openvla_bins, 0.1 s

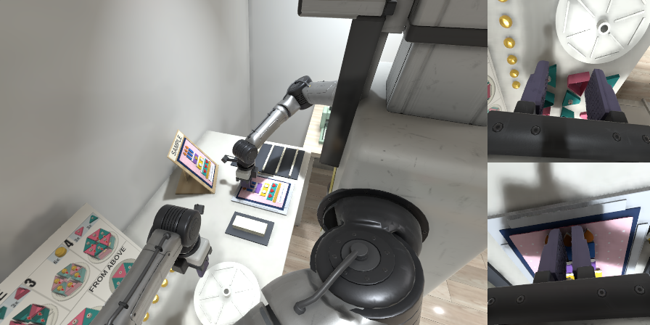R 12 88 1008, 4 74 67, 34 -64 69, 11. L -126 254 592, 4 74 67, 94 20 -28, 44. Base. Camera 763, -4 -74 -67

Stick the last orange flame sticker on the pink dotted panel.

128 128 128 128 128 128 70 128 128 128 128 128 128 120 128 128 128
